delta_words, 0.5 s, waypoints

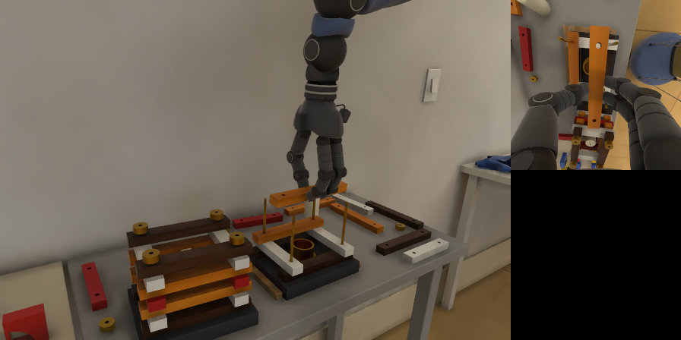R 119 254 684, -2 100 2, 53 3 -85, 20, tips 0 -22 176, 15 21 178, -15 21 178. Base. Camera 456, 1 31 95, 100 -2 0

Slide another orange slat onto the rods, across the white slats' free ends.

R right 10 down 2 near 3 tipright 1 close 14t500519492i500484494m500483494 B500500500
